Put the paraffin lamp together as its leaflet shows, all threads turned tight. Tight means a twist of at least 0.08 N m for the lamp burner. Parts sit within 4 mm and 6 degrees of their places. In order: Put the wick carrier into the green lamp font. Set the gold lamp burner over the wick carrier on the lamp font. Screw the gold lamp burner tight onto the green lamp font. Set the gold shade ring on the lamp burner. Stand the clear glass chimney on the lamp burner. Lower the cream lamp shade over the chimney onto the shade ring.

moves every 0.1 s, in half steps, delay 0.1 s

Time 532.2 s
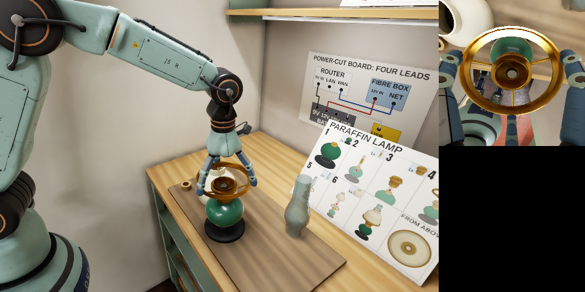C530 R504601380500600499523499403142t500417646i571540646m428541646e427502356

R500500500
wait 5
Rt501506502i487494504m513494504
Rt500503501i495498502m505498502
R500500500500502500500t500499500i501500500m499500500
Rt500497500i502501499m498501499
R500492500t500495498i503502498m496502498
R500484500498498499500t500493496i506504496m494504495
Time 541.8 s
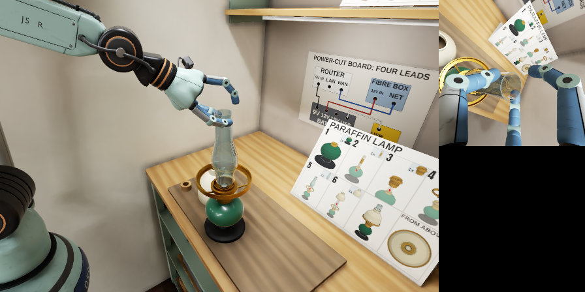C530 R504554381575562524556461427047t500472645i532518647m479519649e378490340

R497504501
R498504499
R497504498
R497504498502500501500
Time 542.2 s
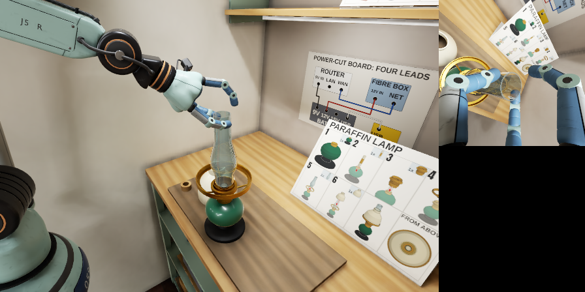C530 R504555381575562524556461427047t500472645i532518647m479519649e377490340

R497504501
R500504500
R500506500
R498506499
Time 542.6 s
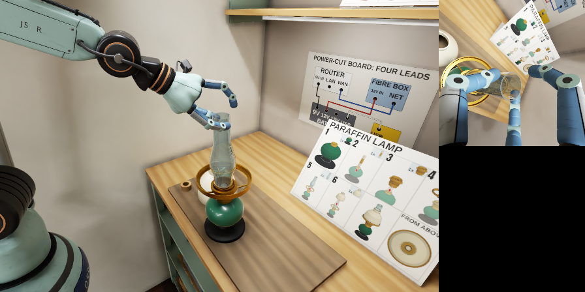C530 R503556381574562525556462427047t500472645i532518647m479519649e377490340

R498508499
R500510500
R500510500
R500510500
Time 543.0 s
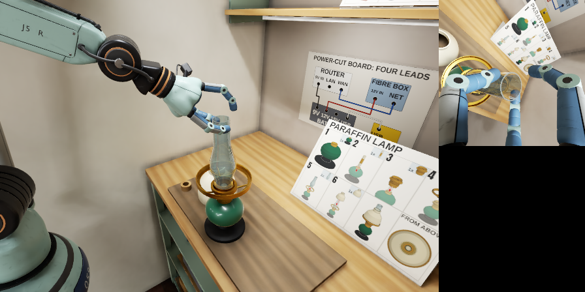C530 R503559381574562525556462427047t500472645i532518647m479519649e378490340

R500510500
R500508500
R500504500
R500502500
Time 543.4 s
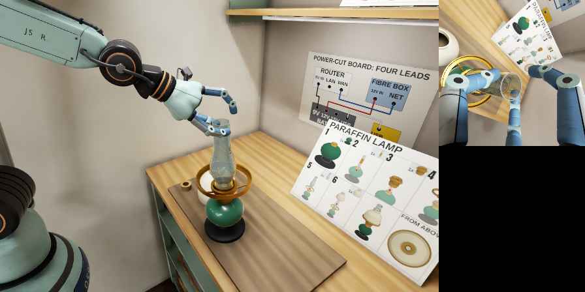C530 R503560381575562525556462427047t500472645i532518647m479520649e379490340

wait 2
Rt500499501m505493498
Rt500499500m500499500
Rt500498500i502501500m498501500
R500500500t500497500i504502500m496502500
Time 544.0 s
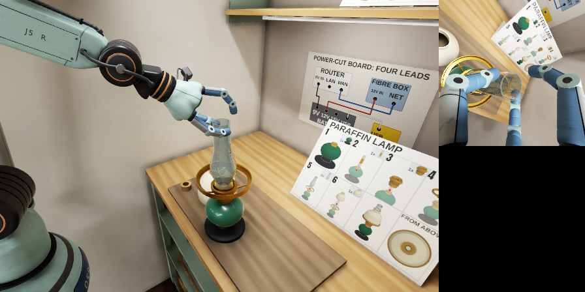C530 R503560381574562525556462427049t500470645i532519647m478521649e379490340

R500490500t500490500i509505500m486505498
R499476502t500482501i512507500m478506497
R494456506500498500500t500487501i507504500m484503498
R488442511i501501500m492500499
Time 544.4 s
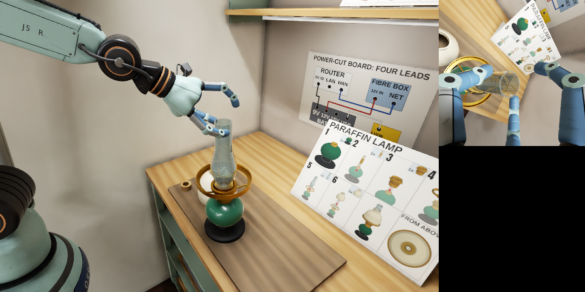C530 R503557381574562525557462427076t500456646i541524647m463525648e378490340

R474444526500494500500
R457458544500488500500
R441482562500484500500m501499500
R430506576500484500500
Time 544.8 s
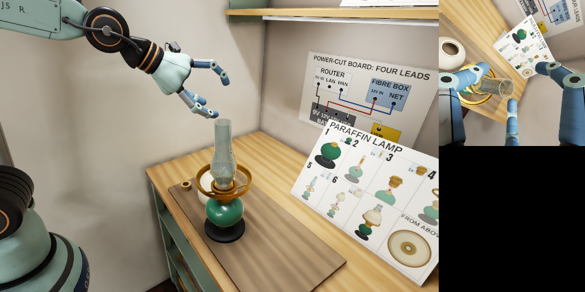C530 R496546389573562529561461431079t500453647i541524647m459525647e372491336

R438532577500484500500
R453552572500484500500
R473566561500480500500
R487568546500476500500
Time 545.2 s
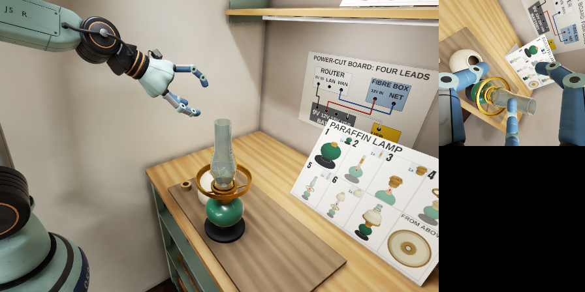C530 R484554405569562538569461439079t500453647i541524647m459524647e373492329

R497568534500478500500
R506566528502482501500
R513578528
R520590527500496500500
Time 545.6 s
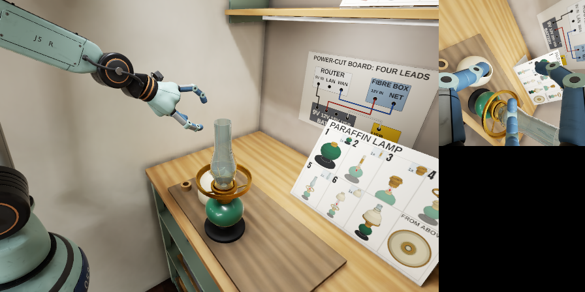C530 R484569412563562547577461449079t500453647i541524647m459524647e381491335

R523588524500500500500
R522582517500506500500
R524578515498514499500
R526576515498522499500
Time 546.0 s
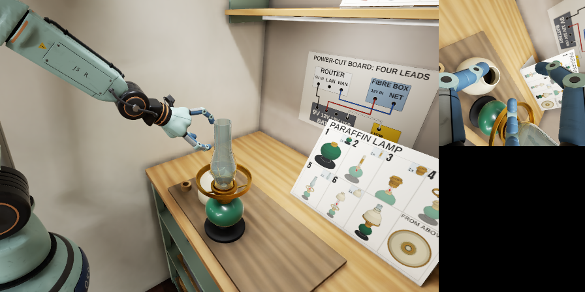C530 R489588417564562546576461447079t500453647i541524647m459524647e396491346

R527572510500526500500
R524564506500526500500
R518546505500520500500
R509528504500514500500
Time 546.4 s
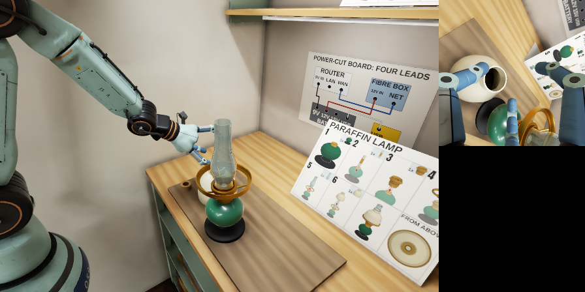C530 R495603419571562533565461435079t500453647i541524647m459524647e410496358

R503512502
hold
hold
hold
R500500500
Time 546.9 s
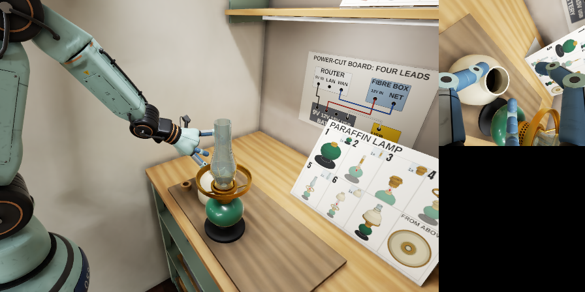C530 R495606419572562530562461432079t500453647i541524647m459524647e413497362

R501502498500502500500
R503508499500504500500
R506516502500508500500
R511524502500514500500
R515532503500518500500
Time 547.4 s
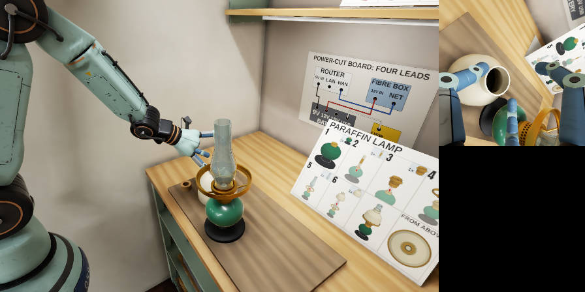C530 R497608419574562526559461429079t500453647i541524647m459524647e416499365

R514536504500518500500
R512530503501516498500
R508520503501512498500
R506512502500506500500
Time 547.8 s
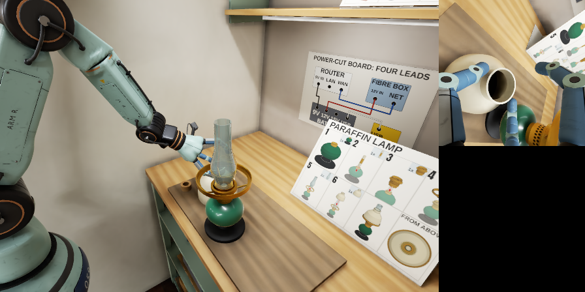C530 R500615419577562517549461422079t500453647i541524647m459524647e421504372

hold
hold
hold
Rt500507500m513492500
hold
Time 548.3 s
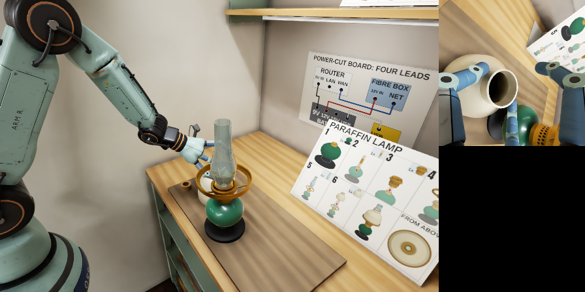C530 R500616419577562516548461421079t500453647i541524647m459524647e421504373

hold
Rt500504500m510494498
Rt500506499m512492496
Rt500508499
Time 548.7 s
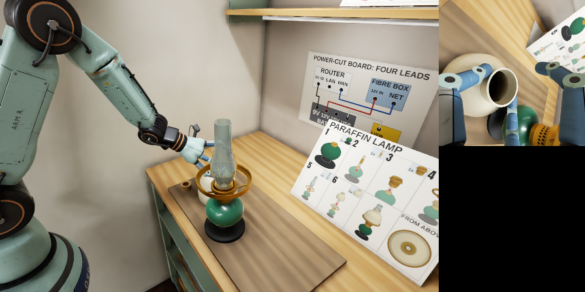C530 R500616419577562516548461421069t500458647i541524647m468519648e421504373

Rt500511498
Rt500513497
Rt500514497
hold
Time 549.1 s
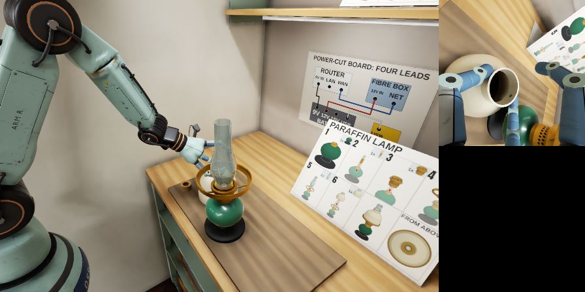C530 R500616419577562516548461421067t500460647i541524647m470521647e421504373

hold
hold
R499496502
R499490502500498500500
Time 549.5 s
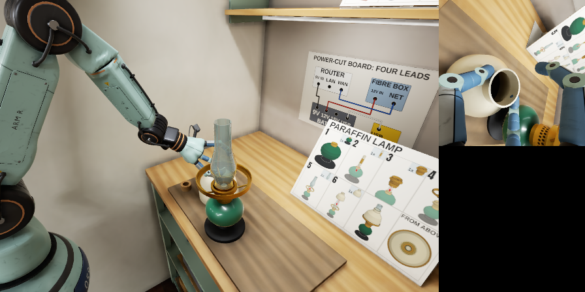C530 R500616419577562516548461421067t500462647i541524647m470522647e421504373

R498480503500488500500
R500468504500480500500
R500452507500472500500
R500440512500466500500
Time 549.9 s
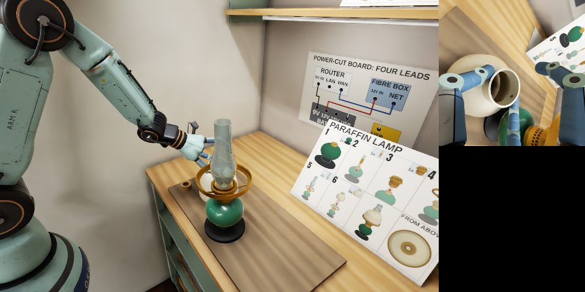C530 R500612420575562522554461426067t500462647i541524647m470522647e419502369

R499430513500464500500
R499422513500466500500
R499418513500472500500
R498420511500478500500
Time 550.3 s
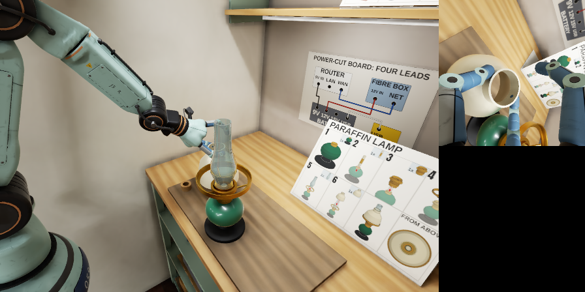C530 R499595424566562542573461444067t500462647i541524647m470523647e409495356

R498420511500486500500
R499426509500492500500
R498426511
R499426509
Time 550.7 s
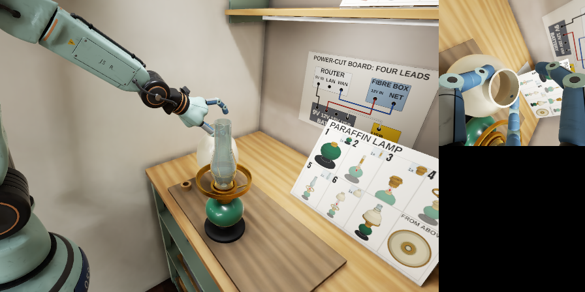C530 R499580426562562548578461451067t500462647i541524647m470523647e403493351

R498422506500502500500
R498420503498508499500
R500416500500516500500
R500410496500524500500
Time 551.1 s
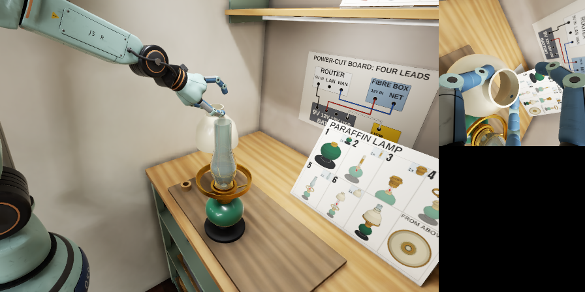C530 R499564427563562547577461450067t500462647i541524647m470523647e397491347

R501402487500526500500
R502398478501524498500
R503398462
R506402447500504500500
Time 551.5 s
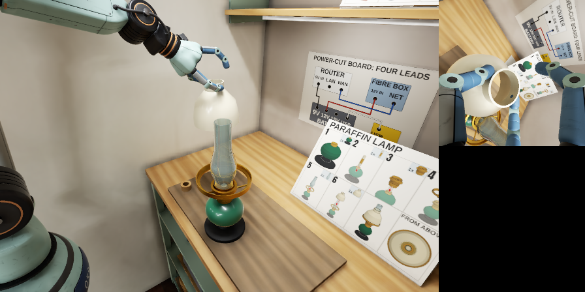C530 R499543424570562536567461437067t500462647i541524647m470523647e393491343

R508420429500504500500
R510434414500506500500
R512458408500508500500
R511482405500512500500
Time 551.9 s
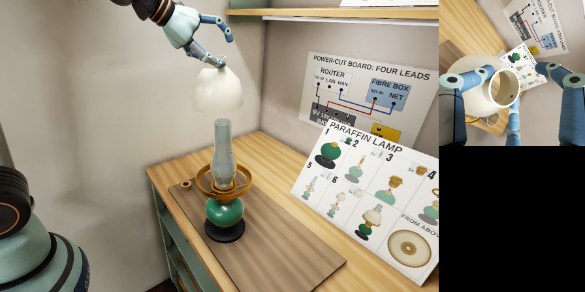C530 R502523407572562533564461434067t500462647i541524647m470523647e383490337

R511508412498514499500
R509528423498512499500
R509552439500510500500
R506568454500508500500
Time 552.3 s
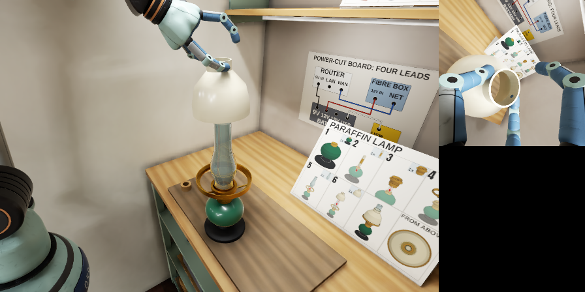C530 R504527388574561526558461429067t500462647i541524647m470523647e376491338

R503576469
R501576479
R500562488
R499546494
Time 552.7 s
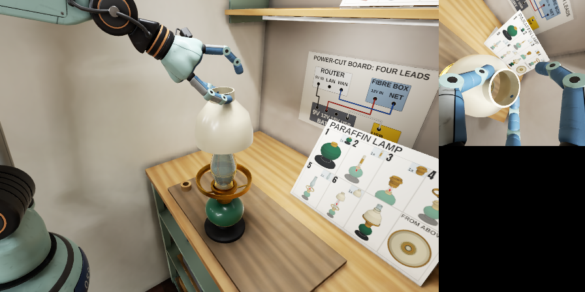C530 R505543382575561524556461427067t500462647i541524647m470523647e376491339

R498528499
R500514500
R500504500
R500500500
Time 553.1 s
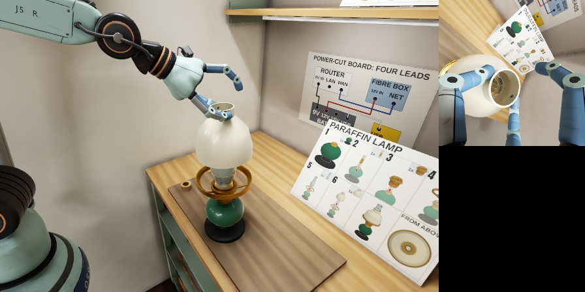C530 R505549382575562524556461427067t500462647i541524647m470523647e377491339

hold
hold
R498504499
R499510497
